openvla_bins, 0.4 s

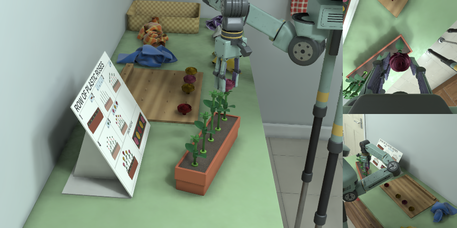R 175 -97 1571, -3 90 44, 84 -22 50, 46. Base. Camera 806, 3 -90 -44

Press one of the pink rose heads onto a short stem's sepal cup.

129 134 131 128 128 128 78 128 128 128
